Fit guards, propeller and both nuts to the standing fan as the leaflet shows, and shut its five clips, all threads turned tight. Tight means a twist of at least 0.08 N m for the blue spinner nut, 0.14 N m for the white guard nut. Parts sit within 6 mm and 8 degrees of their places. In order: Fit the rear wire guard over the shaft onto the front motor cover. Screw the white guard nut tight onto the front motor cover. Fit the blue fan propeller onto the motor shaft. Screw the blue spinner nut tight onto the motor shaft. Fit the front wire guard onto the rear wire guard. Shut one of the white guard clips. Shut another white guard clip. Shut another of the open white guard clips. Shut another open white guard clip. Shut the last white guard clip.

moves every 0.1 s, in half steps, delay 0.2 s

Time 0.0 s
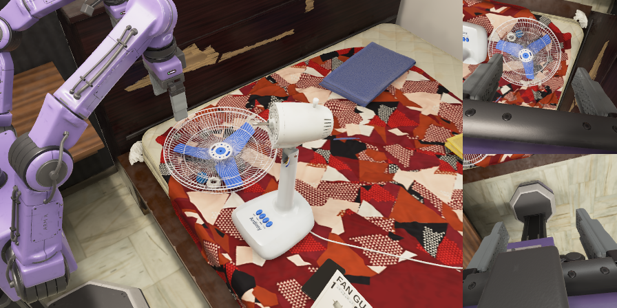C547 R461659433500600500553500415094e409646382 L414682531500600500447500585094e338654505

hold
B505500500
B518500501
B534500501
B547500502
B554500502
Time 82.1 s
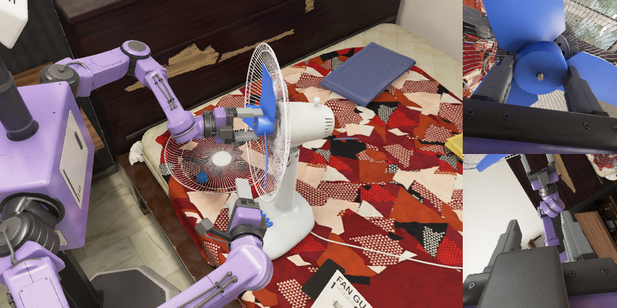C547 R496697401488521597471593476056e434676301 L510720479598515516512402517068e413703542

L504500502538506504500
L508500503528504503500
L512500503518502502500
L516502504
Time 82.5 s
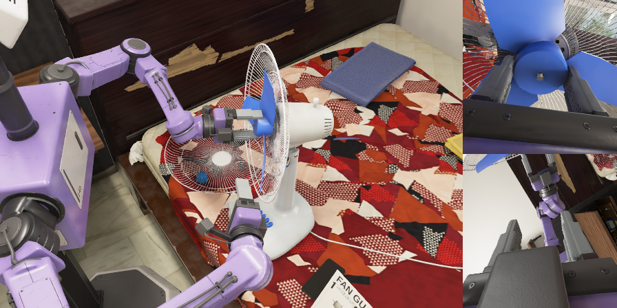C547 R496697401488521597471593476056e434676301 L510720479598515515515401500068e413701542

L518502504
L514504502
hold
hold
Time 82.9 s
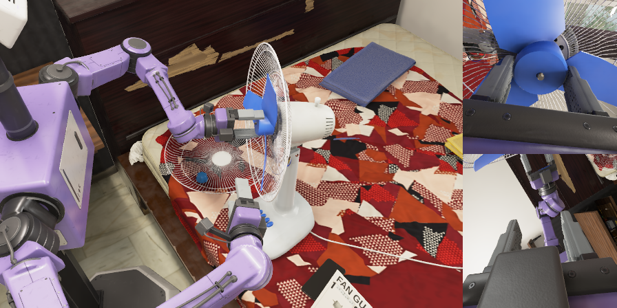C547 R496697401488521597471593476056e434676301 L511720480598515516516402492068e414701541

hold
L502504498
L496504498
L492502497506502501500
L492502497512504503500
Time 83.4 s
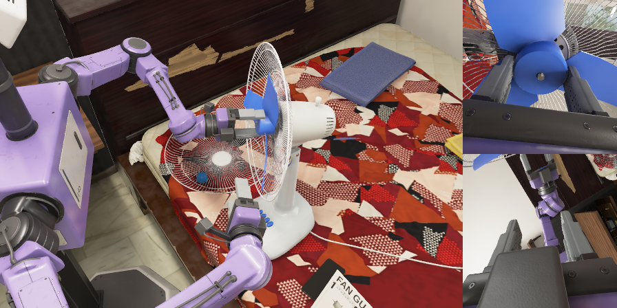C547 R496697402488521597471593476056e434676301 L512720480598515516516402492068e414701541

L494500499522506504500
L498500502532506506500
L502500502538506504500
L504500502538506504500
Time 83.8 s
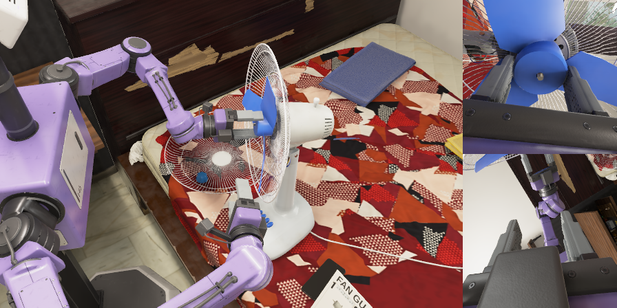C547 R496697401488521597471593476056e434676301 L510720479598515516517402487068e414700542

L508500503530504503500
L512502503
L516502504e502504498
L518502504
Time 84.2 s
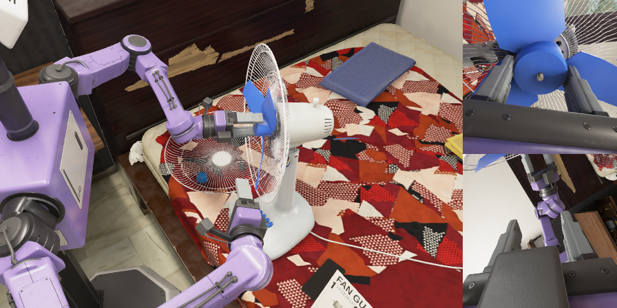C547 R496697401488521597471593476056e434676301 L510720479598515515519407469068e414698542

hold
hold
hold
L508504499
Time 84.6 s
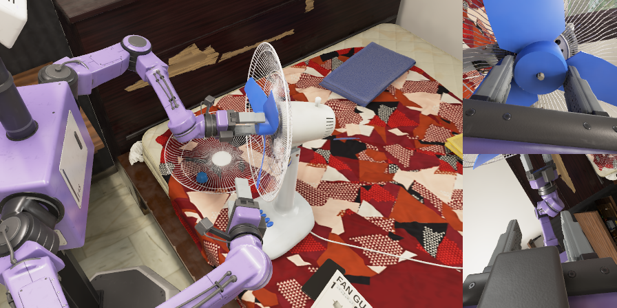C547 R496697402488521597471593476056e434676301 L512720480598515516520408465068e415699542

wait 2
L500504498
L494504497502502500500
L490502497510502501500
L492502497520504504500
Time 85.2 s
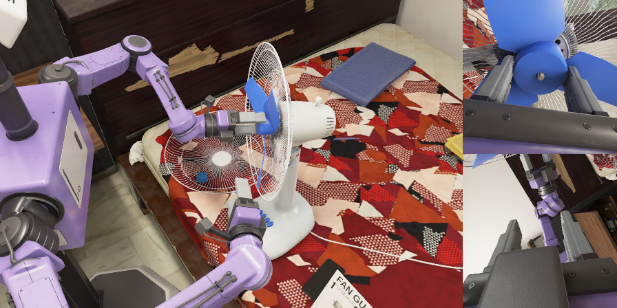C547 R496697402488521597471593476056e434676301 L512720480598515516520408465068e415699541

L496500500530506505500
L500500502538506506500
L506500505534506504500
L509500505526504503500
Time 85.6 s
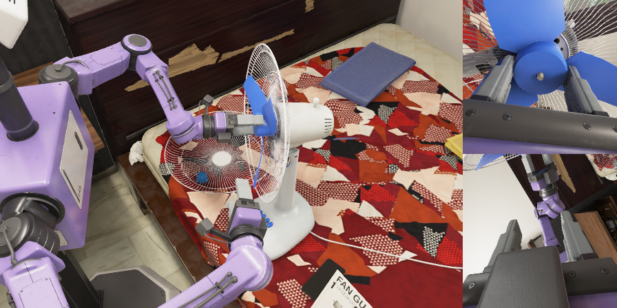C547 R496697401488521597471593476056e434676301 L510720479598515516521412458068e415698542

L515502506
L518502504
hold
hold
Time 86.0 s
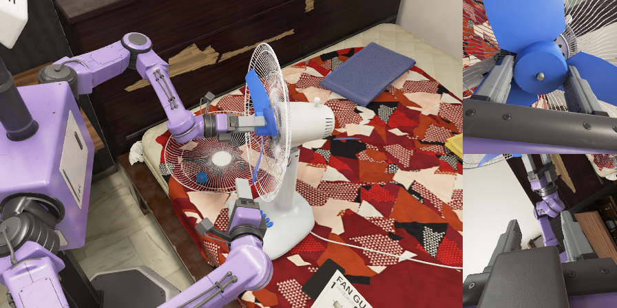C547 R496697401488521597471593476056e434676301 L511720480598515516521420444068e415697542

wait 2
L500504498
L494502497502502500500
L490502497510502501500
L492502499518504504500
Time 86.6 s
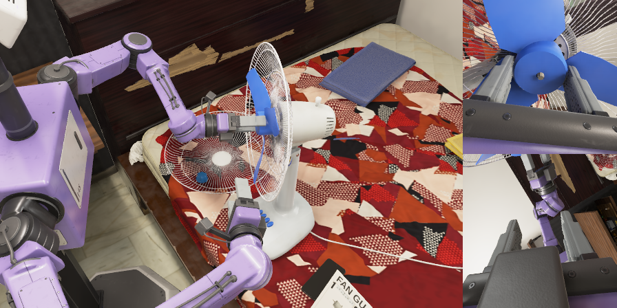C547 R496697402488521597471593476056e434676301 L512720480598515516522420444068e416696542

L496500502532504506500
L500500502540506506500
L502500504547508507500
L502500502549508508500
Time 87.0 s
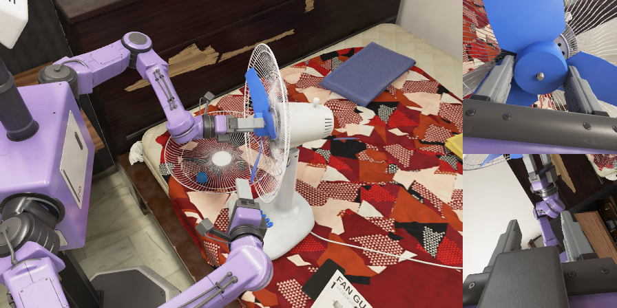C547 R496697401488521597471593476056e434676301 L510720479598515516522425438068e416696542

L502500502551508508500
L502500502549508508500
L506500505540506504500
L509502505526504503500
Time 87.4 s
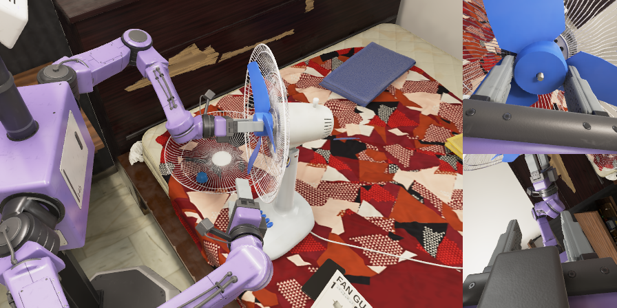C547 R496697401488521597471593476056e434676301 L510720479598515516522444420068e416693542

L515502506514502502500e505504494
L517504506
L516504504
L512504501502500500500
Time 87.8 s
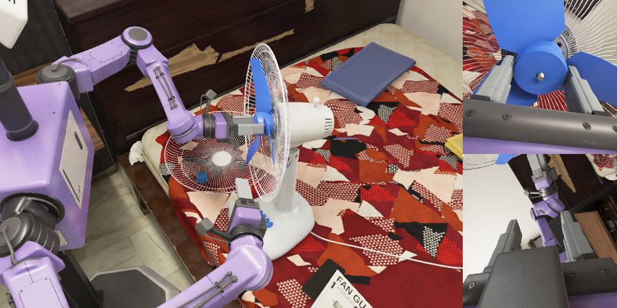C547 R496697401488521597471593476056e434676301 L511720479598515516521459411068e417692542

hold
hold
hold
L500504500
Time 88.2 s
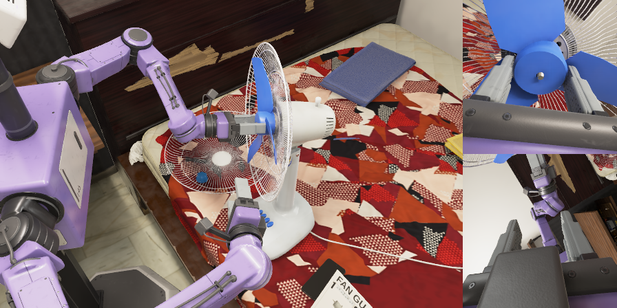C547 R496697402488521597471593476056e434676301 L512720480597515516521460411068e417692541

L494502499502502500500
L492502497510504501500
L492502499518504504500
L496500502530506505500
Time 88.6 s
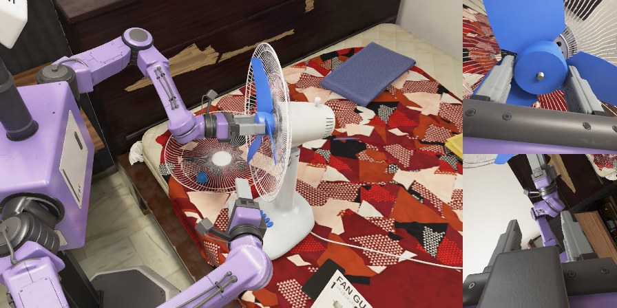C547 R496697401488521597471593476056e434676301 L511720480598515516521461411068e417692541

L500500502538506506500
L506500505534504504500
L509500505526502503500
L515502506
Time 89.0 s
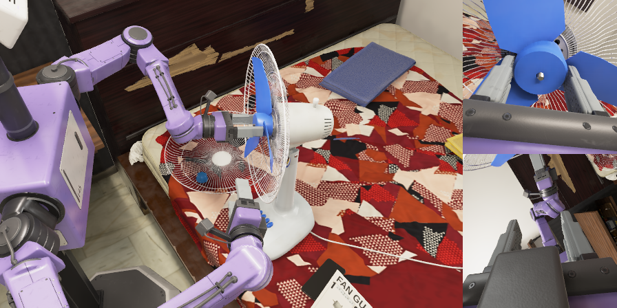C547 R496697401488521597471593476056e434676301 L510721479598516515519472406068e417691542

L517502506
L516504504
hold
hold
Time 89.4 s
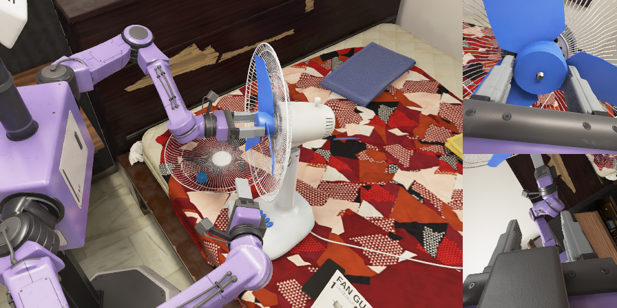C547 R496697401488521597471593476056e434676301 L511720480597515517519483403068e418690541

hold
L500504498
L494502497502502500500
L490502497510504501500
L492502499520504504500
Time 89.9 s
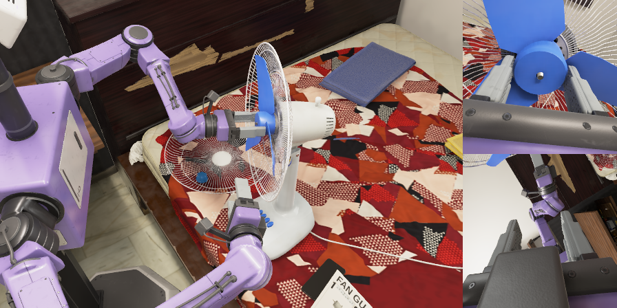C547 R496697402488521597471593476056e434676301 L512720480597515517519483403068e418690541

L496500502532506506500
L500500504540506506500
L506500505536506504500
L509500505528504503500
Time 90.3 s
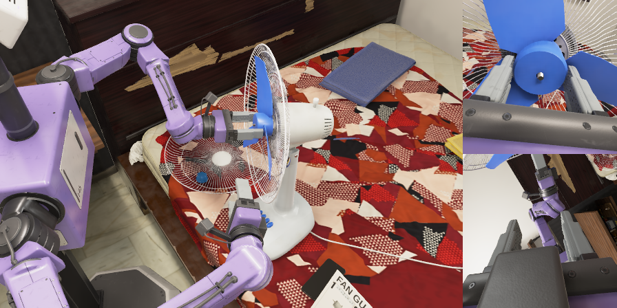C547 R496697401488521597471593476056e434676301 L510721479597516516517494402068e418689541

L515502506
L518502504
L516504504
L512504501
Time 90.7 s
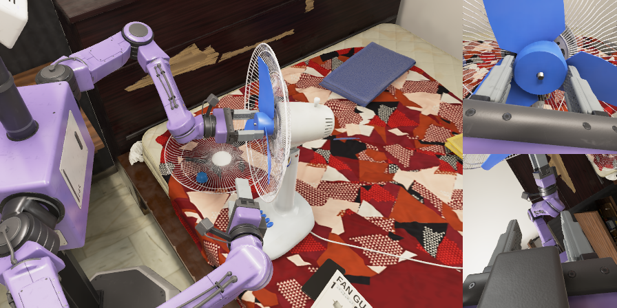C547 R496697401488521597471593476056e434676301 L511720480598515516515507401068e419687541

hold
hold
L500504498
L494504497502502500500
L490502497510502501500
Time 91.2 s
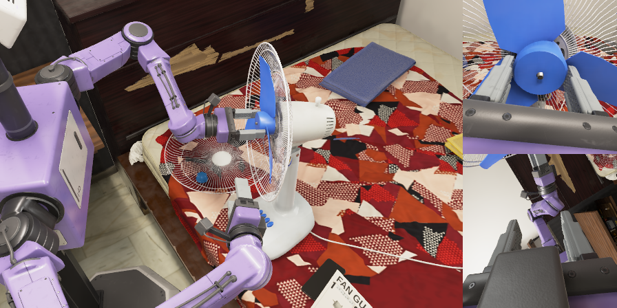C547 R496697402488521597471593476056e434676301 L512720480597515517515509402068e419687541

L492502499520504504500
L496500502532504506500
L500500504540506506500e500492500
L502500504545508507500
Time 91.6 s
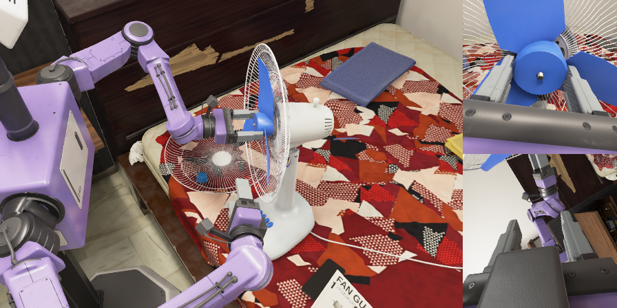C547 R496697401488521597471593476056e434676301 L510721479598515516514514402068e419687541

L504500504549508508500
L504500504551508508500
L504500504549506508500
L506500505540506504500
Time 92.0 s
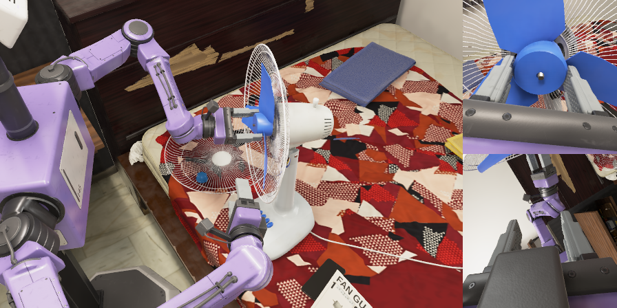C547 R496697401488521597471593476056e434675301 L510721479598515516509537408068e419685541

L509500505528504503500
L515502506
L517502506
L516504504
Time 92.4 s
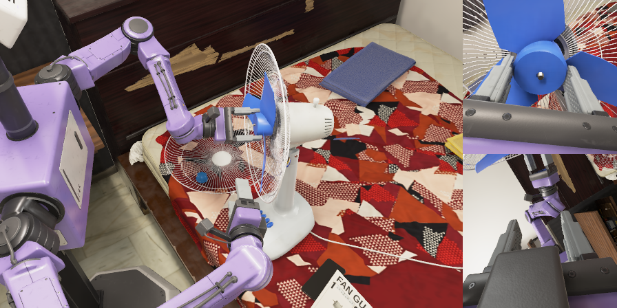C547 R496697401488521597471593476056e434675301 L510720480598515516505556417068e420682540

hold
hold
hold
L500504498
L494504497502500500500
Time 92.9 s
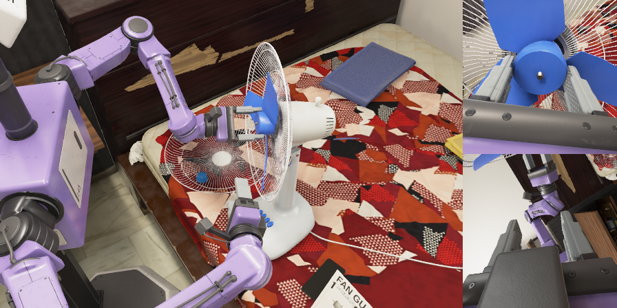C547 R496697402488521597471593476056e434675301 L512720480598515516505557418068e420682540

L492504497510502501500
L494502499520504504500
L496500502532506506500
L500500502540506506500
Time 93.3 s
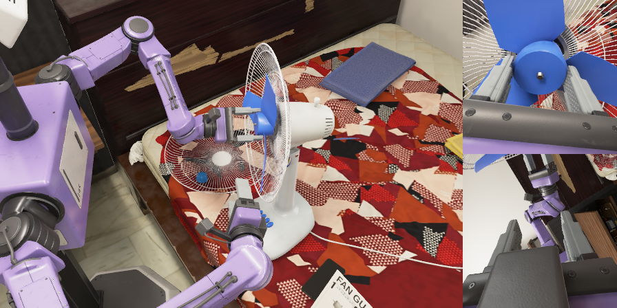C547 R496697401488521597471593476056e434675301 L510720480598515516505559419068e420682540

L506500505536504504500
L509502505528502503500
L515502506516502502500
L519504506
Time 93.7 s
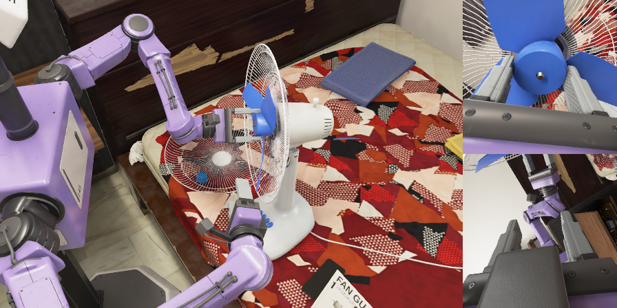C547 R496697401488521597471593476056e434675301 L510720479598515516500573431068e421680539

hold
hold
hold
hold
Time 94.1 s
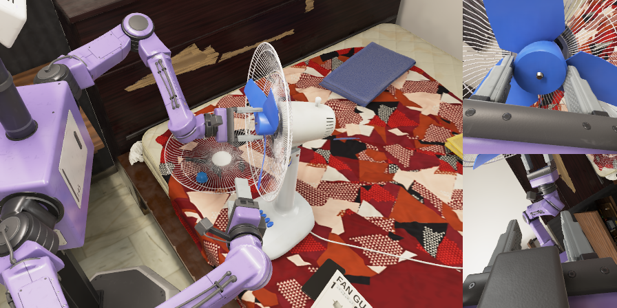C547 R496697401488521597471593476056e434675301 L511720480598515517500576435068e421679539

L500504500
L494504497502500500500
L492502497510502501500
L494502499520504504500
L496500502532506506500
L500500504540506506500e500488498
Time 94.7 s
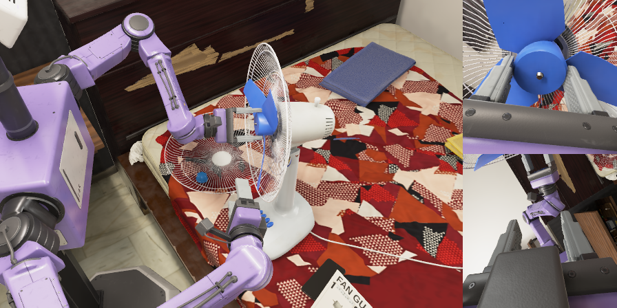C547 R496697401488521597471593476056e434675301 L511720480598514517500577436068e422679539

L506500505536504504500
L511502505528504503500
L515502506516502502500
L519504506
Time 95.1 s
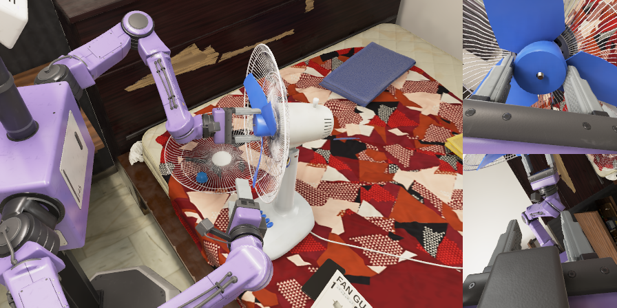C547 R496697401488521597471593476056e434676301 L510720479598515516495585448068e422677539

L516504504
hold
hold
hold
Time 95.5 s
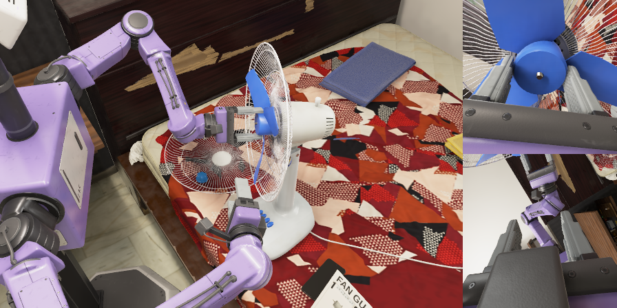C547 R496697402488521597471593476056e434676301 L511720480598515516494590456068e422676538

L504504500502498500500
L500504500
L496502500502496502500
L494500499
L494500501
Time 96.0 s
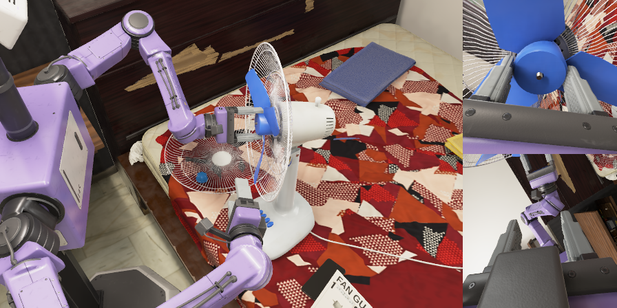C547 R496697401488521597471593476056e434676301 L511720480597515517494590457068e423676538

hold
L500498504500498500500
hold
hold
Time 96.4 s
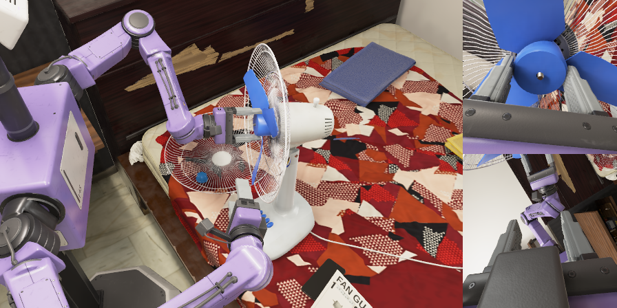C547 R496697401488521597471593476056e434676301 L510720480597516518493590457068e423675537

hold
L500498502
L498498500500498498500
hold
hold
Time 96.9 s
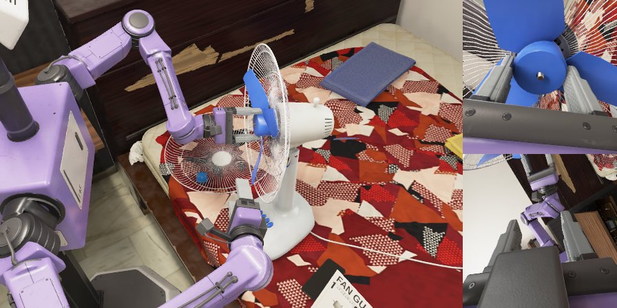C547 R496697401488521597471593476056e434676301 L510720480597516518493590457068e423675537

hold
hold
L500498502
L498498500
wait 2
L498498500500500498500
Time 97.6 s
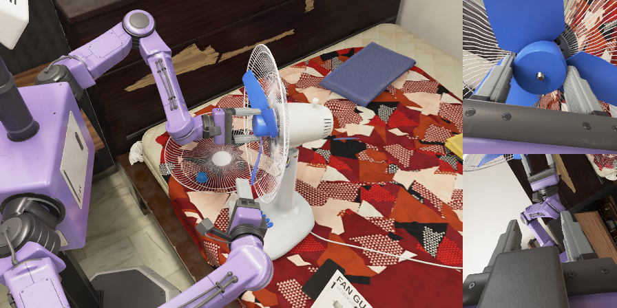C547 R496697401488521597471593476056e434676301 L510720479597516519493590457068e423675537

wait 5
L498496502
hold
hold
hold
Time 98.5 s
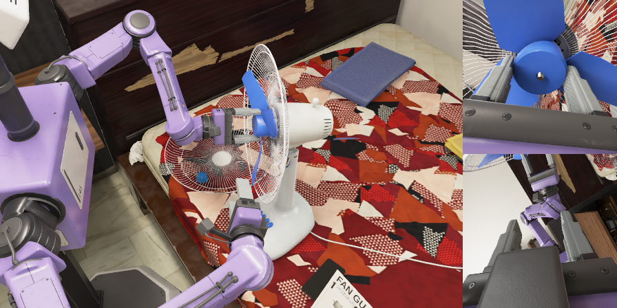C547 R496697401488521597471593476056e434676301 L510720479597515519494590457068e423675537

hold
L498496500512502499500
L498496500522502502500
L498496500526504503500
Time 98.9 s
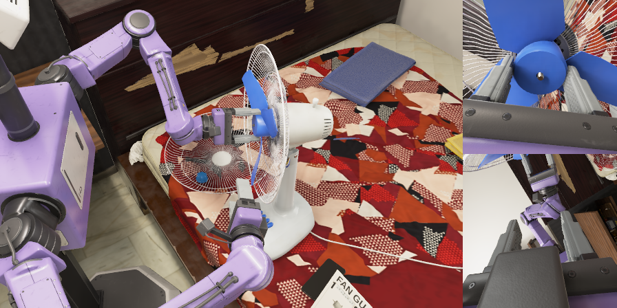C547 R496697401488521597471593476056e434676301 L510720479597516519494590457068e423675537

L498496502520502502500
L500498502512502499500
L504498502506500499500
L506498503
